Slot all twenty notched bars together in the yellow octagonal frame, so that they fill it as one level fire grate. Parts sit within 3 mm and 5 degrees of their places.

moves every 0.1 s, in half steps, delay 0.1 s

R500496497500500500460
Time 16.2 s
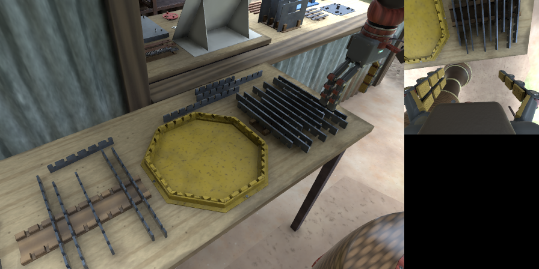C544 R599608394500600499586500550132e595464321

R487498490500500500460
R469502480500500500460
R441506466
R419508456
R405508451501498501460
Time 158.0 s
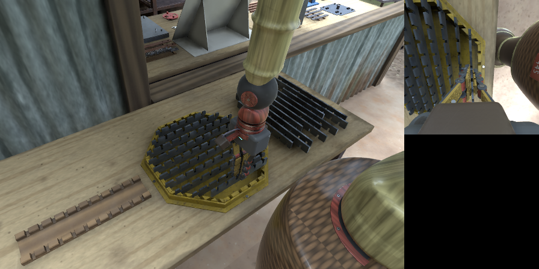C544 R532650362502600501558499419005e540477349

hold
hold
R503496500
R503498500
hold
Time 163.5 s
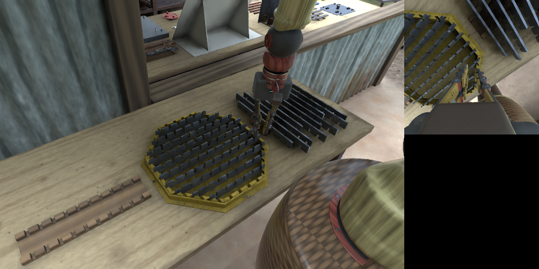C544 R550638399500600499600500503018e560468369

R528492551501460499500
R528492551500460500500
R527492549500460500500
R527492552501460499500
R528490554501460499500
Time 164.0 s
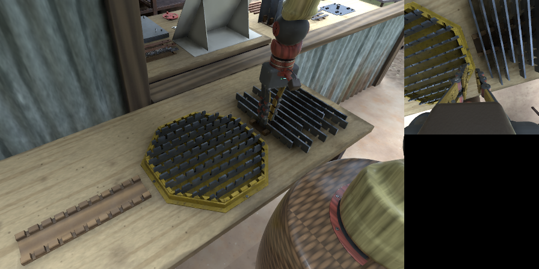C544 R557637412500600499593501538018e566471373

R528490554501464499500
R527492549500474500500
R521494538500486500500
R513494521
hold
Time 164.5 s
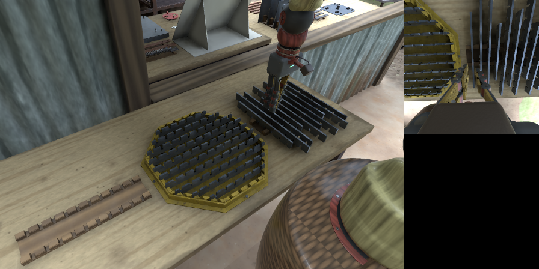C544 R563635425500600499581501558018e570473376

R499496496501500499500
hold
hold
hold
hold
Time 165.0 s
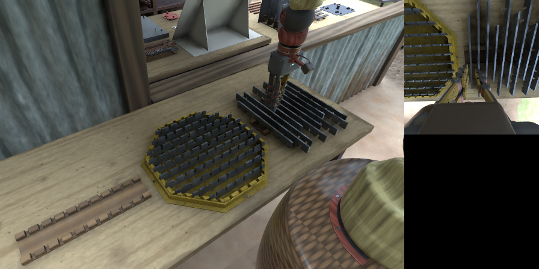C544 R563635425500600499581500558018e570473376

R497496497
R496496496
hold
hold
hold
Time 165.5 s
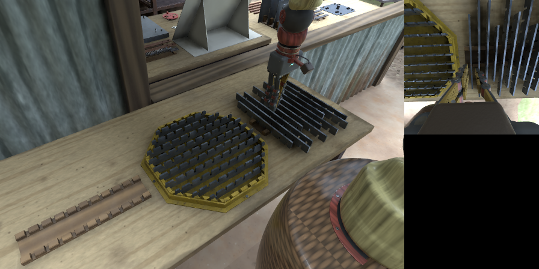C544 R563635425500600499581500558018e569473376

R497512503
R492528509
R486550514
R484562518
R489566511
R494558506503500500500
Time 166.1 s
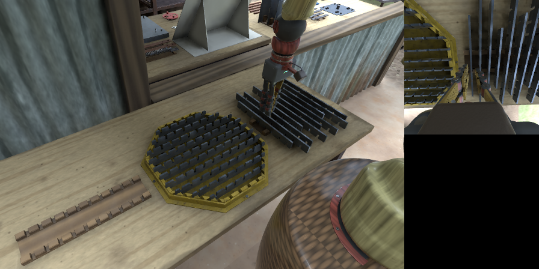C544 R560647429501600499581500558018e567484385

R497542500
R499528496
R499514496
hold
hold
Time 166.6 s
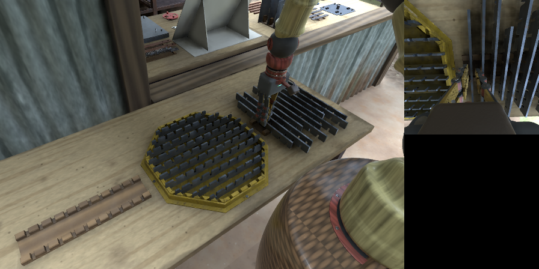C544 R560656429501600500581500558018e566489389

R501496499500500500482
hold
R500496497
hold
hold
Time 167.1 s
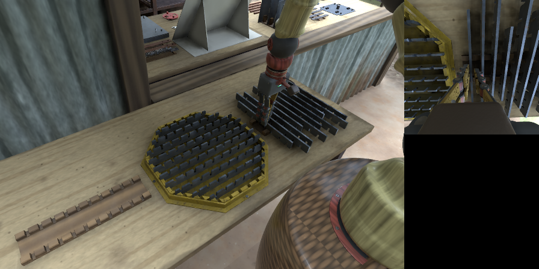C544 R560656429501600500581500558006e566489389

hold
hold
hold
hold
hold
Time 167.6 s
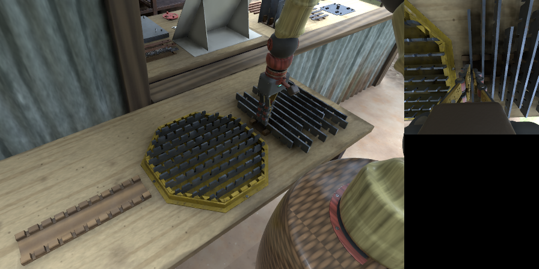C544 R560656429501600500581500558005e566489389

R499478499
R499456499
R496426496
R489412486
R465418470501500501500
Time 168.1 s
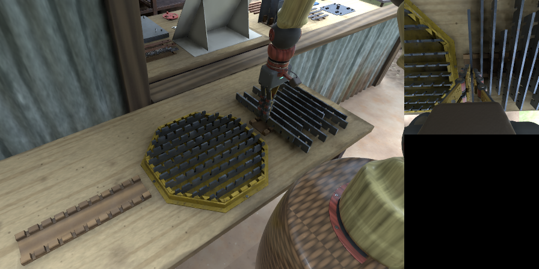C544 R559644429500600500581500558005e566480382

R436438454
R416466439501500499500
R411488437
R415510438500500500500
R428524448
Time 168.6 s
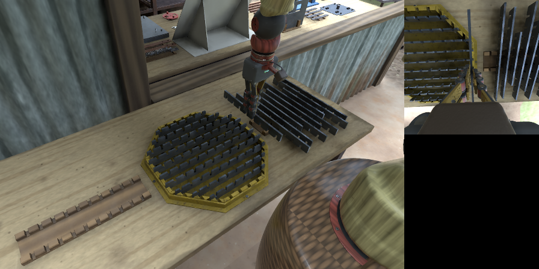C544 R540637415502600502581498558005e554473372

R453534462
R477536480500500503500
R494522494
hold
R504494499
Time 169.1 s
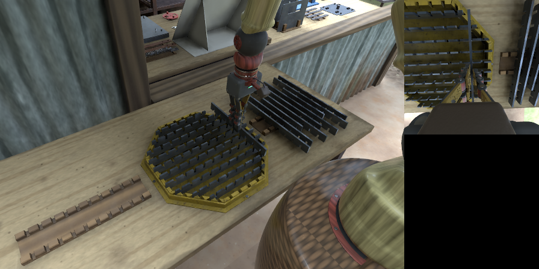C544 R533645410501600501581499558005e548477374

hold
hold
hold
R501504499
R501512499
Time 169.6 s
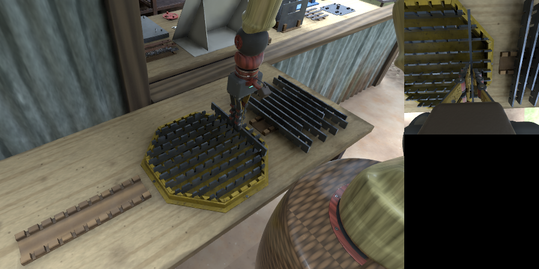C544 R533645410500600501581499558005e548477374

R503520497
R503522500500500500500
R501520499
R501516499
R504508501
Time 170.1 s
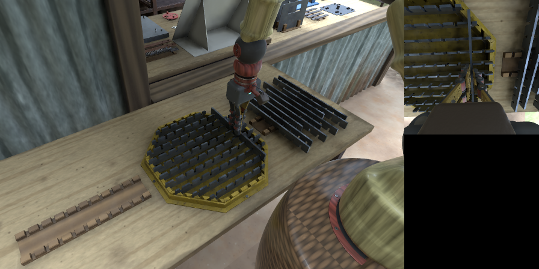C544 R533651410501600501581499558005e546482378

R507502501
R501498496
R496498490
R497498492
R503500497
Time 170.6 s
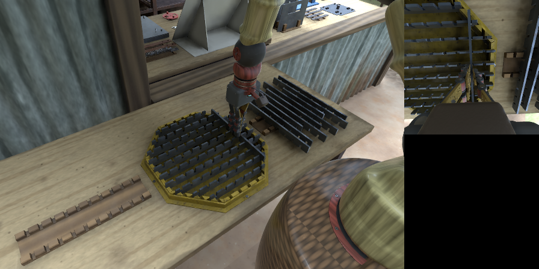C544 R533652410501600502581498558005e545483378

R504500499497500500500
R503498500
R501496501499500499500
hold
hold
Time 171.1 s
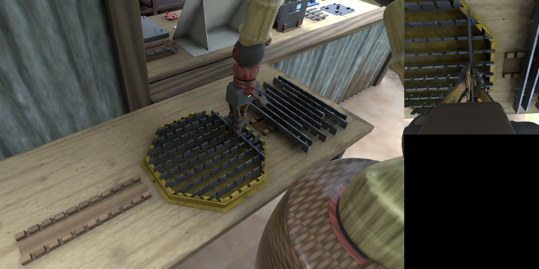C544 R533653410501600500581499558005e546484379

hold
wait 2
R503494500
hold
hold
R503496500500500500510
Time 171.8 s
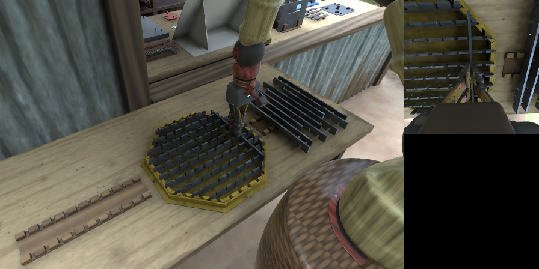C544 R533653410501600500581499558005e546484379

R503496500500500500507
hold
hold
hold
hold
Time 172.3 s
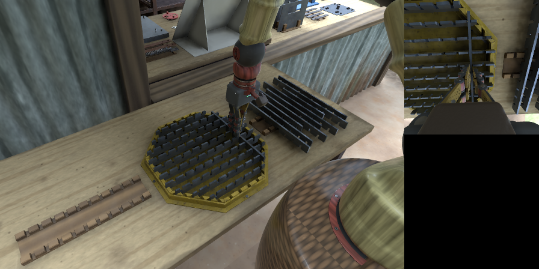C544 R533653411501600500581499558013e546484379

hold
hold
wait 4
R506478497500500500505
R513458499
R535442507
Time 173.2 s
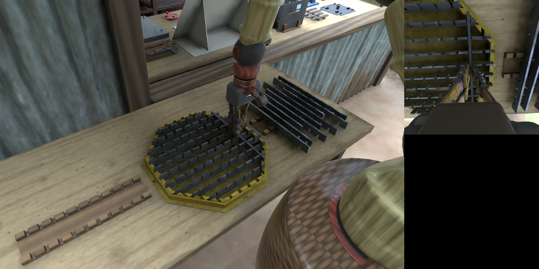C544 R534650410501600500581499558013e547480377

R564444513
R586452518
R596464522
R602472522500498500500
R602478522
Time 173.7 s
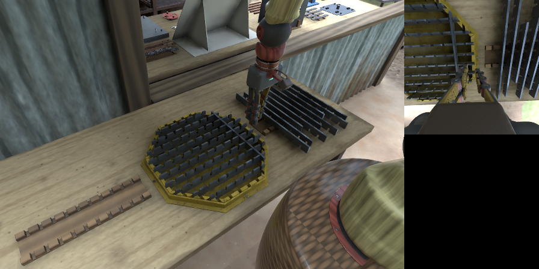C544 R552639415500600500581500558018e563473374

R598482521
R591486520
R571488514
R550492510
R523494503
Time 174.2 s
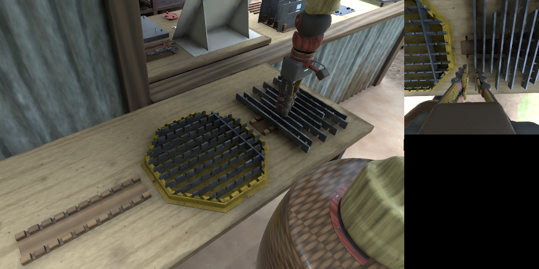C544 R574635420500600500581500559018e577471374

R506496500
hold
R497498497500500500500
hold
hold
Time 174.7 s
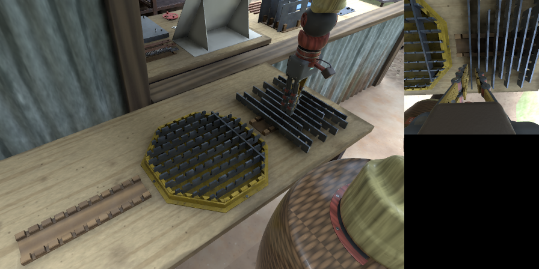C544 R576635421500600500581500559018e577471374

hold
R500496497
R499496496
hold
R499496496
hold
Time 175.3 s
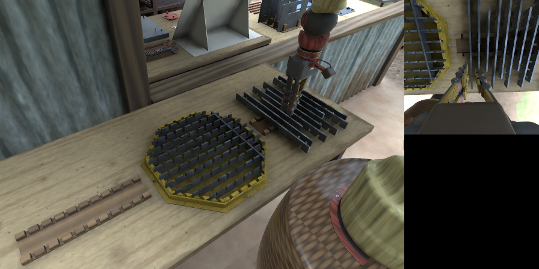C544 R576635421500600500581500559018e577471374

hold
R489508511
R477520528
R463538548
R456548558
R462562550
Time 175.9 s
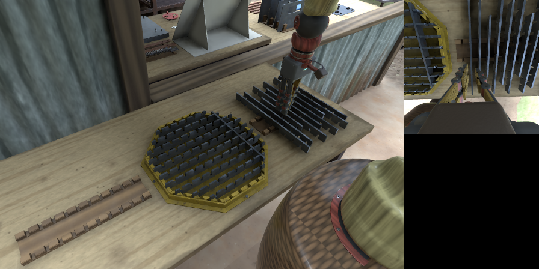C544 R571641428500600499581500559018e573480382

R473564533
R487556513
R497538503
R500518497
hold
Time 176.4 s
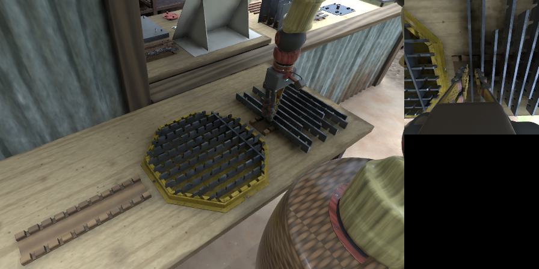C544 R566655434500600499581500559018e570491390

hold
R500496497500500500482
hold
hold
hold
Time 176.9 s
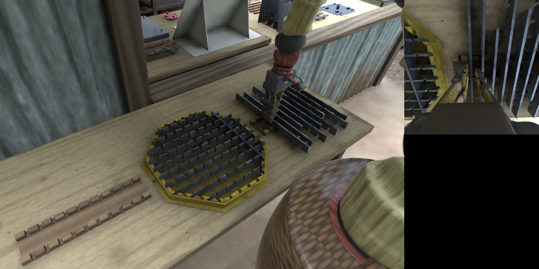C544 R566656434500600499581500559018e571491390

hold
hold
R499496499
hold
hold
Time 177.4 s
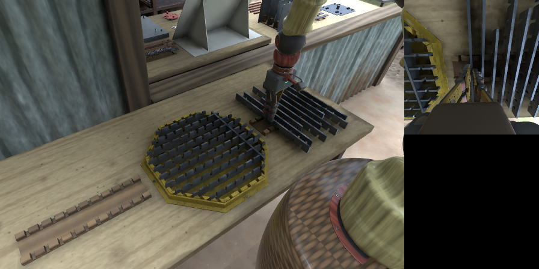C544 R566656434500600499581500559006e570491390

hold
hold
hold
R500478497
R499456496
R494426494
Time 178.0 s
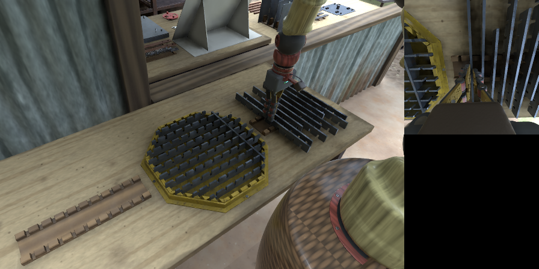C544 R566654434500600499581500559005e571488388

R484410484
R459418468
R435440449501502501500
R415466438
R409480435
